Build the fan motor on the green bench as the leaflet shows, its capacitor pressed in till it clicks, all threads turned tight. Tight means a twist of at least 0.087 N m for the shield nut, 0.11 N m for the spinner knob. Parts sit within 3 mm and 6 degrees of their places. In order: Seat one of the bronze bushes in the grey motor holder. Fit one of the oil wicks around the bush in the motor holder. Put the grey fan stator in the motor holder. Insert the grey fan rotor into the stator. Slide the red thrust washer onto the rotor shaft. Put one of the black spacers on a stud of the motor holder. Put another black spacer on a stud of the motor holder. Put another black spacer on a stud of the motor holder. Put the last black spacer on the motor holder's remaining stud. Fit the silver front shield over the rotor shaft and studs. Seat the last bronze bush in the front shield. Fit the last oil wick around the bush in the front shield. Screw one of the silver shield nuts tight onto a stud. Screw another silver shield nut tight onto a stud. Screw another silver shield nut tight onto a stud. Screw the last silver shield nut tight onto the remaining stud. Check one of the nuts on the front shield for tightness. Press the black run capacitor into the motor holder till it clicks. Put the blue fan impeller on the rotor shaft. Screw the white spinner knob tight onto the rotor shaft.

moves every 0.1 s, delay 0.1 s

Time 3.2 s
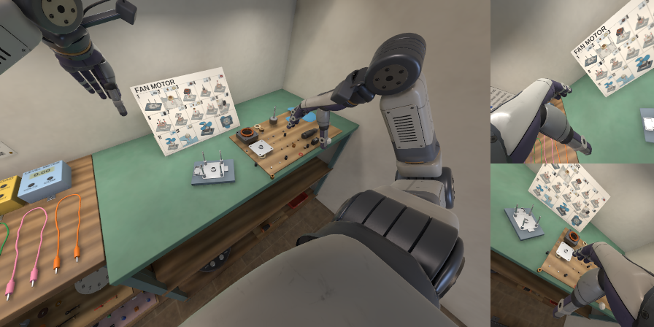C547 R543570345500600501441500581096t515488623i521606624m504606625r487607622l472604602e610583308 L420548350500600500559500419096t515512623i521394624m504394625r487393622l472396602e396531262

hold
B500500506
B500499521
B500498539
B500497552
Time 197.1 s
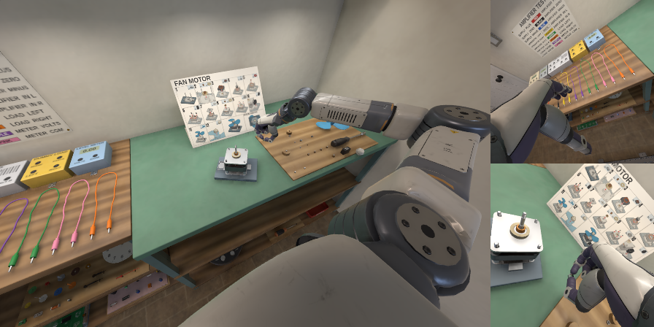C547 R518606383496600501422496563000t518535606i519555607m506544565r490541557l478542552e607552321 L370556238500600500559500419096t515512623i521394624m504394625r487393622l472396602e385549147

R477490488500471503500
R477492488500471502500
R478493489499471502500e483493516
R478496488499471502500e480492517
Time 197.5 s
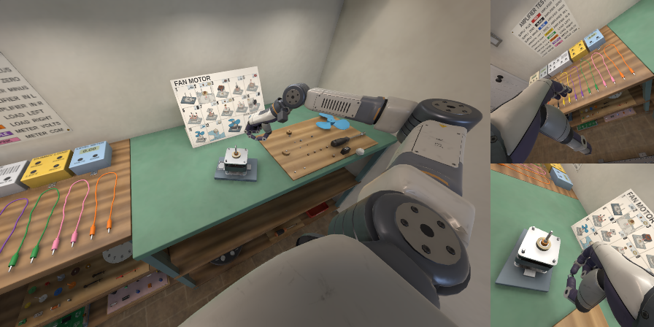C547 R509602379493600499405494530000t518535606i519555607m506544565r490541557l478542552e603551326 L370556238500600500559500419096t515512623i521394624m504394625r487393622l472396602e385550147

R477497488499471502500
R479503489499474502500
R483509491499478502500
R490515495499485501500
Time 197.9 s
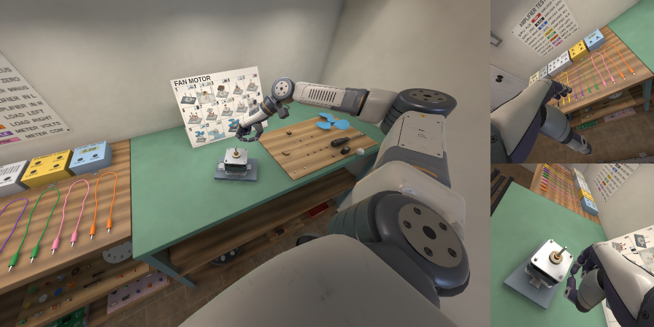C547 R501602374492600495401492494000t518535606i519555607m506544565r490541557l478542552e596549333 L370556238500600500559500419096t515512623i521394624m504394625r487393622l472396602e385550147

R496515497
R499512499500497500500
R500508500
hold
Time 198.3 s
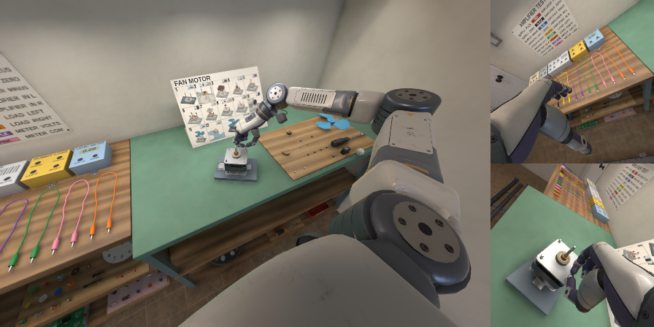C547 R499607373492599493402491484000t518535606i519555607m506544565r490541557l478542552e591550336 L370556238500600500559500419096t515512623i521394624m504394625r487393622l472396602e385549147

hold
hold
R501502500
R501504500
R501505500
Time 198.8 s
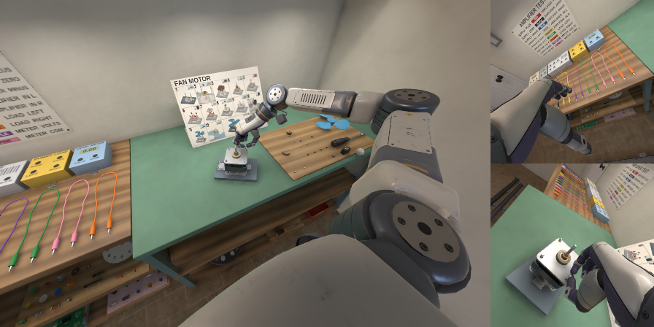C547 R499608373492599493402491484000t518535606i519555607m506544565r490541557l478542552e591550336 L370556238500600500559500419096t515512623i521394624m504394625r487393622l472396602e385550147

R500504500
R500503500
R500503500
hold
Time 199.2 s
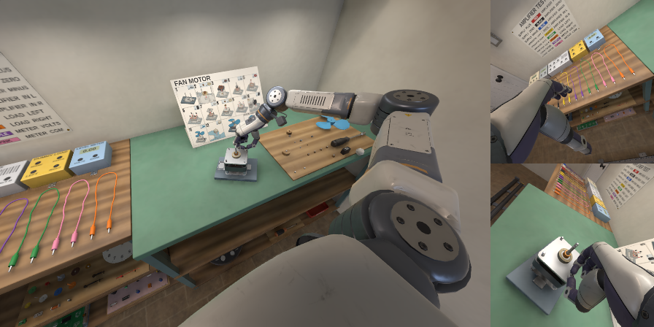C547 R500610373492599493402491484000t518535606i519555607m506544565r490541557l478542552e591551336 L370556238500600500559500419096t515512623i521394624m504394625r487393622l472396602e385549147

R500502500
R500502500t500504499i501496499r500501500
R500503500
hold
R500503500500501500500t500504498
R500503499500506500500
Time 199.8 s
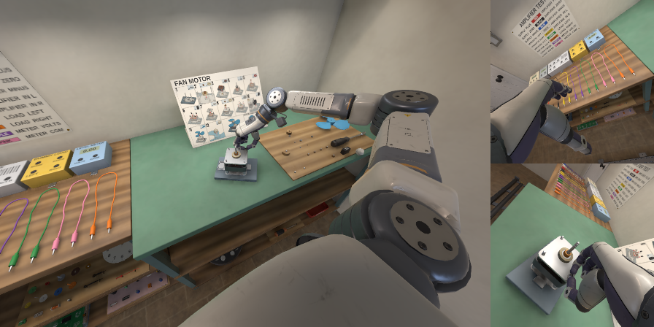C547 R500610374492599493402491484000t517535606i519555608m506544565r490542557l478542552e591551336 L370556238500600500559500419096t515512623i521394624m504394625r487393622l472396602e385550147

R501504500500513500500
R501504500500524499500
R502504500500534499500
R502503500500539499500
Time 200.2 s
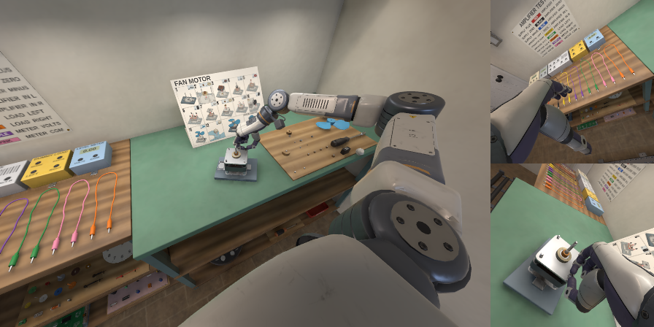C547 R500610374491599495400491499000t517535606i519555608m506544565r490542557l478542552e594551334 L370556238500600500559500419096t515512623i521394624m504394625r487393622l472396602e385550147

R502503499500538500500
R502503499500537500500
R501503499500536500500
R501504499499537500500
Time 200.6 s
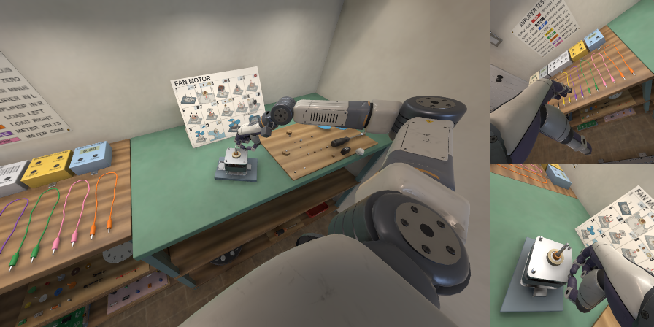C547 R500610374490600500412491546000t516535605i519556608m506544565r490542557l478542552e600551329 L370556238500600500559500419096t515512623i521394624m504394625r487393622l472396602e385550147

R501504499500539500500
R501503499500541500500
R501503499500545500500e479495517
R501503499500553500500
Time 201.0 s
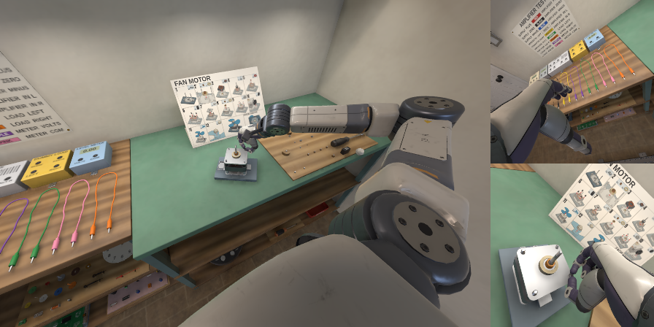C547 R500610374491599504444491582000t516535605i519556608m506544565r490542557l478542552e599551331 L370556238500600500559500419096t515512623i521394624m504394625r487393622l472396602e385550147

R500503498500559499500t502503500i500496498
R500503498500560499500e438493536
R500503498500552499500
R500502499501532499500
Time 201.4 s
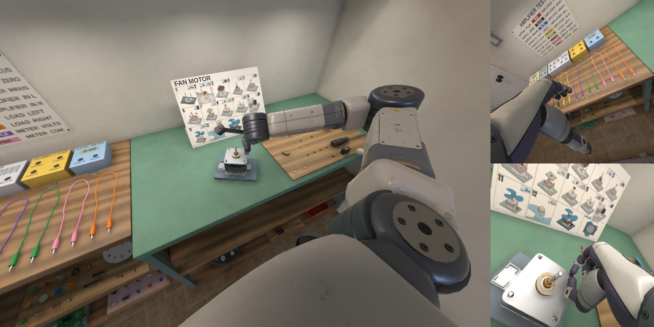C547 R501610373495599509511492599000t517535606i519556608m506544565r490542557l478542552e583549342 L370556238500600500559500419096t515512623i521394624m504394625r487393622l472396602e385550147

hold
R500503500500503499500
hold
hold
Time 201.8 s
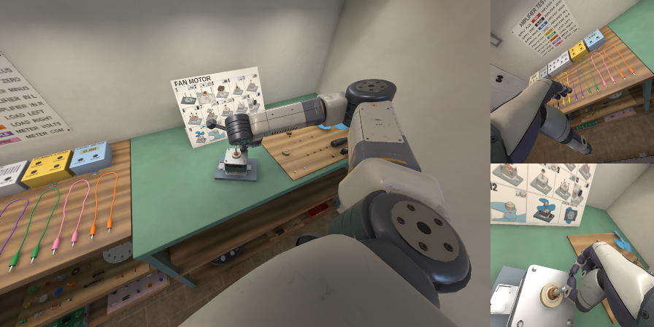C547 R501611373498599511538491592000t517535606i519556608m506544565r490542557l478542552e574549346 L370556238500600500559500419096t515512623i521394624m504394625r487393622l472396602e385550147

Rt500501500i500498499
R500502500499499500500t500499500i500501500
R500503501493486502500t500497501i500503500
R500503503485468505500
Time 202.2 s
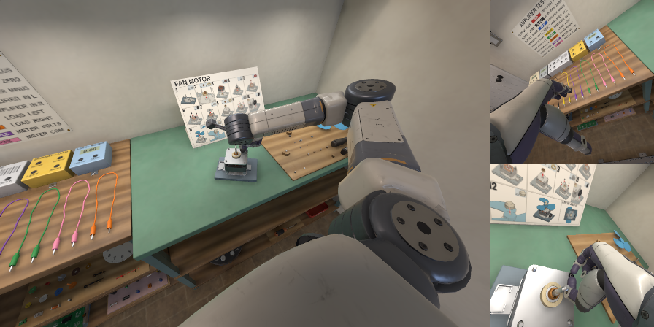C547 R501611373498599510537491592000t517535606i519556608m506544565r490542557l478542552e574549346 L370556238500600500559500419096t515512623i521394624m504394625r487393622l472396602e385550147

R500501503486452506500t500498500
R500498503494442506500
R499497501502441505500
R499498501504446505500
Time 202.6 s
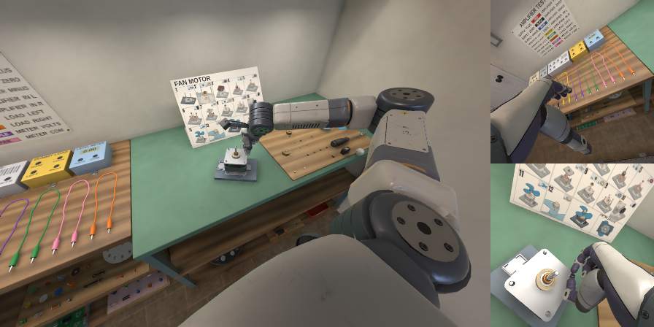C547 R500611373493599492477506597004t517532606i519559608m506544565r490542557l478542552e589550338 L370556238500600500559500419096t515512623i521394624m504394625r487393622l472396602e385550147

R499499501504451505500t500501500i499502500m500499504r500500502l500498502
R499500501504455505500m500500506r500500504l500499503
R499500501504457505500m500500506r500499504l500500504
R499500501504459504500m500500502l501499503
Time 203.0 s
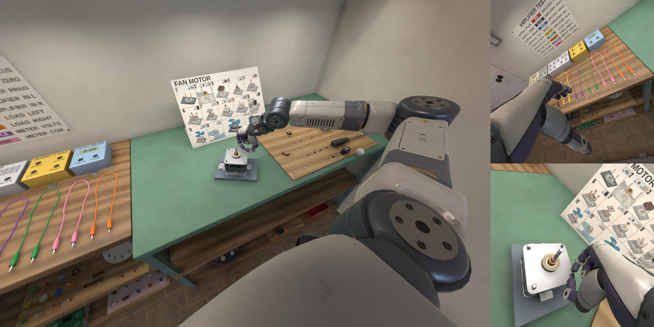C547 R500611373493599493424499565004t517533606i518561608m506544569r490542560l478540554e598552331 L370556238500600500559500419096t515512623i521394624m504394625r487393622l472396602e385550147

R499500501503459504500m500500502r500500502l500500502e494498505 Le501500500
R498501500503458504500m500500502r500500502l500500502
R499500500503457504500r500500502l500500502e485504513
R498500499503463504500m500500502r500500502
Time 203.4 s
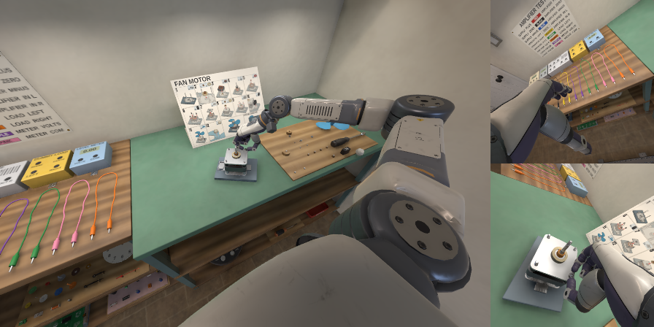C547 R500611374492599493402494516004t517533606i518561608m506544572r490541563l478540557e597552332 L370556238500600500559500419096t515512623i521394624m504394625r487393622l472396602e385550147

R499500499502477502500m500500502r500500502e490510508 Le498502502
Rl501500501
Rr500499501
Rr500499501l501499501
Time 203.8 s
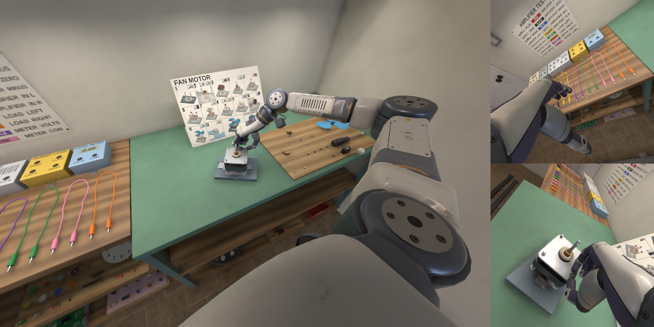C547 R500611373492599493401491489004t517533606i518561608m506543574r490541565l478540559e593554335 L370555238500600500559500419096t515512623i521394624m504394625r487393622l472396602e385549147

Rt500503501i500496500
Rt501505501i501495500
Ri501495500
Rt501499500i501495500
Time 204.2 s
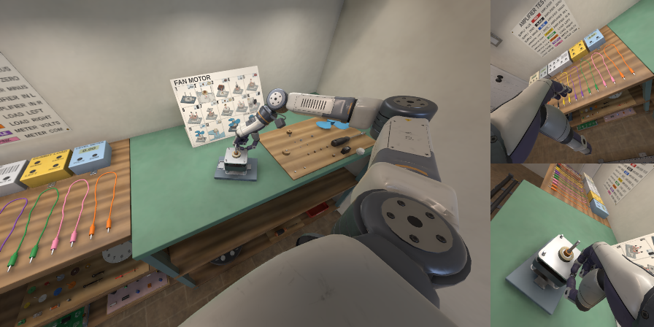C547 R500611373492599493401492489000t517535607i518557608m506543574r490540566l479539560e592554335 L370555238500600500559500419096t515512623i521394624m504394625r487393622l472396602e385549147

R499500500500501500500t500499498i500498498
R499500500499505500500t501503497i501495497m500500498r500500498l500501498
R500501500499511499500t501508495i501494495m500500497r500500497l500500497
R501500501498522498500t501509496i501494497m500500497l501500497
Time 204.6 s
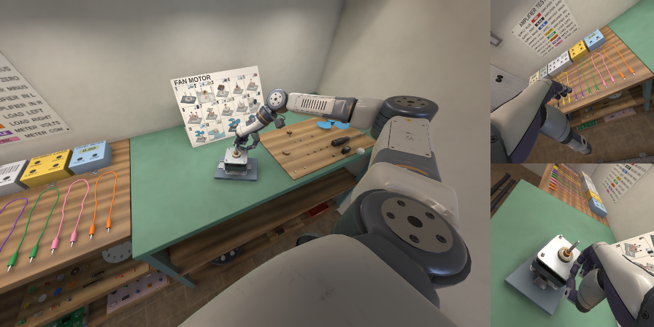C547 R500611373492599493401491493000t518534606i519555607m507544573r490540565l479539559e593554335 L370555238500600500559500419096t515512623i521394624m504394625r487393622l472396602e385549147

R501500501498533497500t501509496i501493496m500500497r500500497l501500497
R501500501497540497500t501508497m500500497r500500497
R501500500497542497500m500500497l500500498
R501500500497542498500m500500497r500500497l500500498
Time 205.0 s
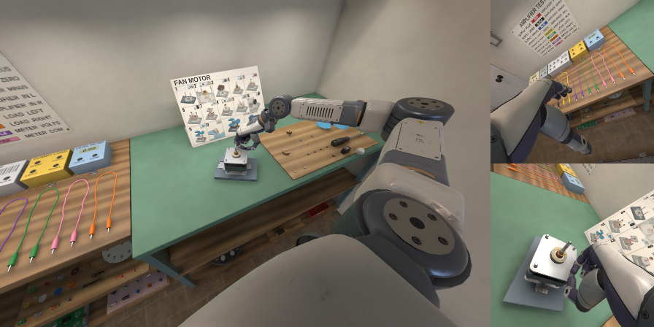C547 R500611374493599493406496534000t518536605i519555607m507544569r490540561l479539555e597553332 L370555238500600500559500419096t515512623i521394624m504394625r487393622l472396602e385549147

R501500500497542497500
R501501500497543497500m500500497r500501497l500501498
R501501500497546496500
R501501500496550496500m500500497r500501498l500501498
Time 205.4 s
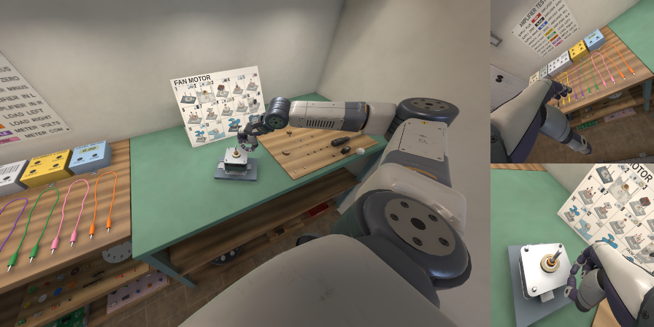C547 R500611373492599493438501578000t517536606i519555607m507544566r490541558l479540553e598553331 L370555238500600500559500419096t515512623i521394624m504394625r487393622l472396602e385549147

R501501500495557496500
R501501500495560495500
R501500500496559495500m500501499r500501499l500501499
R500500500497547495500e459495524
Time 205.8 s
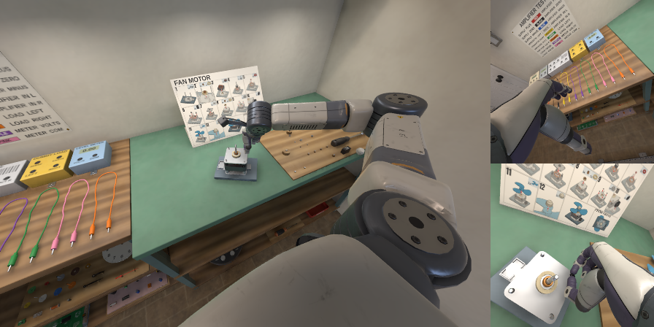C547 R501611373491599493506508600000t517536606i519555607m507544563r490541557l478541551e588553338 L370555238500600500559500419096t515512623i521394624m504394625r487393622l472396602e385549147

R500500500498527497500
Rr499501499
hold
hold
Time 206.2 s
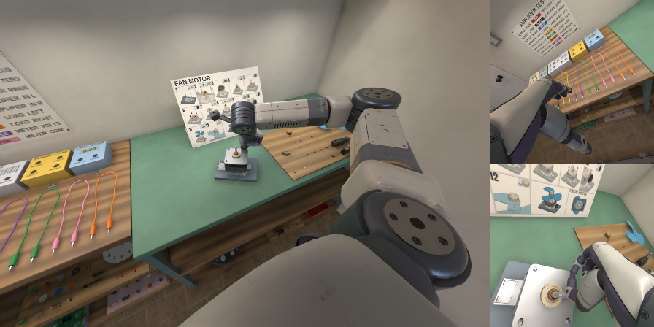C547 R501611373492599494538509592000t517536606i519555607m507545563r490542556l478541551e578552344 L370556238500600500559500419096t515512623i521394624m504394625r487393622l472396602e385549147

Rt501506497i501494497
R500500501500497500500t500502499i500498499
R500500501501481501500t500499500i500501500
R500500502502463503500t500497500i499503500
R500500502503447504500i500503500
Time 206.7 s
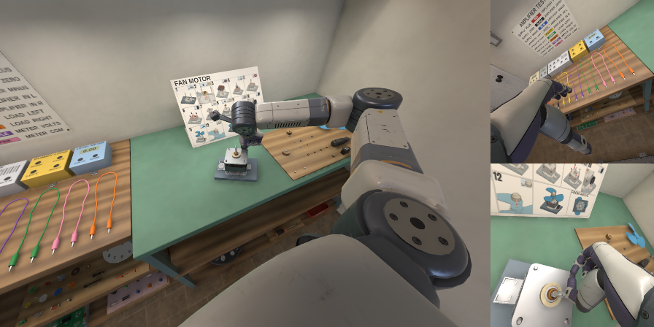C547 R501611373492599494531509595000t517535606i519555608m507545563r490543556l478542551e580553343 L370556238500600500559500419096t515512623i521394624m504394625r487393622l472396602e385549147

R500499501504440505500
R500499501505442505500
R499499501505448505500
R499500500504452504500t500501500i499502500m500499504r500499504l500499503
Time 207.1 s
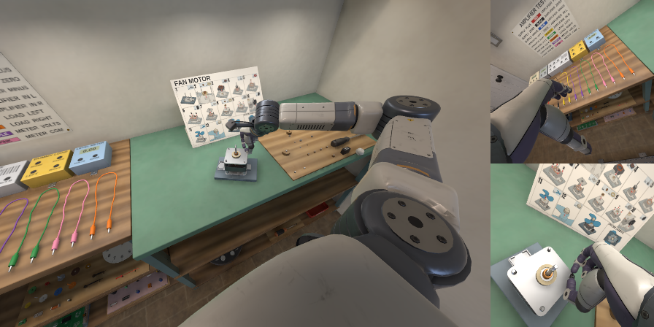C547 R500611373493599492461504592004t517532606i519558608m507545563r490543556l478542551e594553334 L370556238500600500559500419096t515512623i521394624m504394625r487393622l472396602e385549147

R499500500503455504500m500498507
R499500501503457505500m500498508r500498507l501498506
R499500501503458505500t501500500i500501500m500500506r500500504l501499503e498499503
R498501500503458504500m499501504r500500504
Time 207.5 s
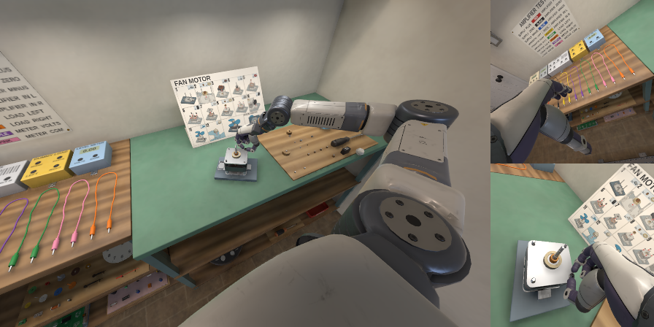C547 R500611373493600493416498554003t517533606i518560608m507543569r490541560l478540554e599554330 L370556238500600500559500419096t515512623i521394624m504394625r487393622l472396602e385549147

R498500500504457504500m500500502r500500502l500500502
R498501499504455504500m500500502r500500502e481510514
R499500499503464504500r500500502
R499501499501480502500m500501501l501500502
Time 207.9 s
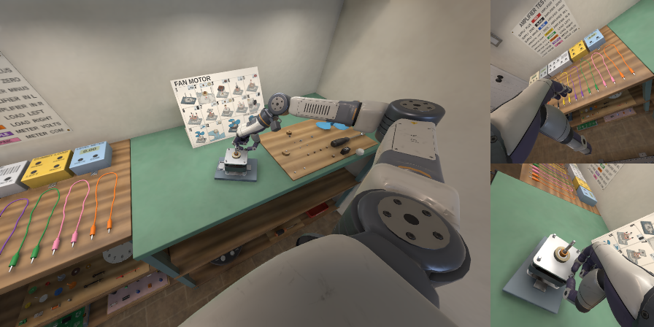C547 R500611374492599494400492501004t518533606i518561608m506543573r490541564l478539557e594555334 L370556238500600500559500419096t515512623i521394624m504394625r487393622l472396602e385549147

R500500500r500499501
hold
Rt500500501
Rt500505500i501495500
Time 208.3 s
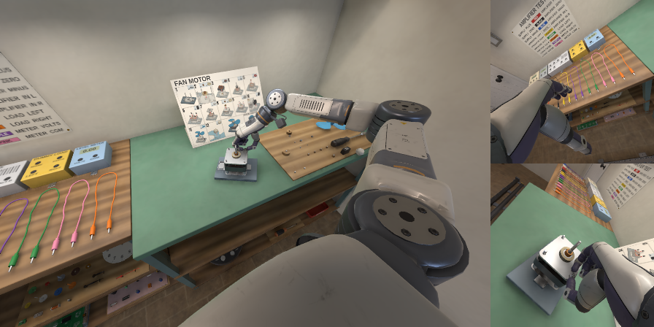C547 R499611373492599493402491484004t518533606i518561608m507544574r490540566l479539559e592556336 L370556238500600500559500419096t515512623i521394624m504394625r487393622l472396602e385549147

Rt500505500
Rt500499500
Rt500498500i500495500
R500500500500502500500t500501499i500498499
